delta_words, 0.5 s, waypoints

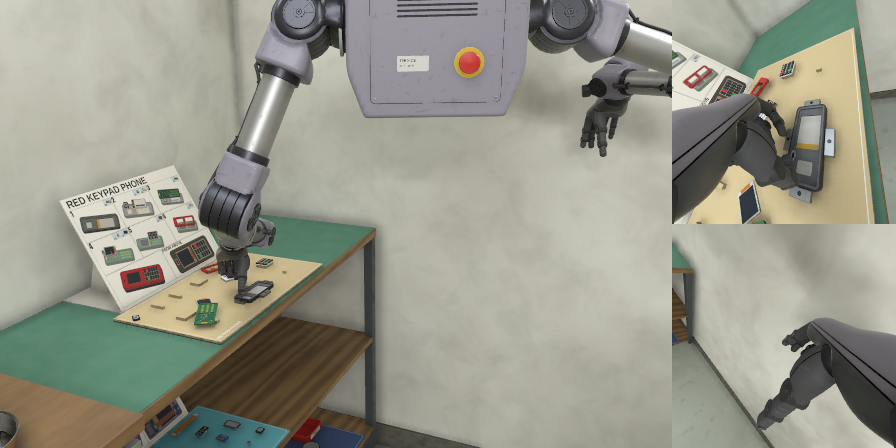R 631 303 1554, 0 100 0, 6 0 100, 96, tips 15 -12 123, 26 105 124, 5 106 125, -16 106 122, -40 102 103. L -249 623 1473, 0 100 -3, 20 -3 -98, 15, tips 16 -25 109, 23 -67 109, 5 -44 75, -11 -40 67, -27 -37 59. Base. Camera 648, -1 30 95, 100 2 0

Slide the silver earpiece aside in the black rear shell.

R right 0 L right 3 up 1 near 9 tipaway 2 cw 27 tipright 1 close 5t500499500i500505500m500500499r500500499l500500500 B500500500
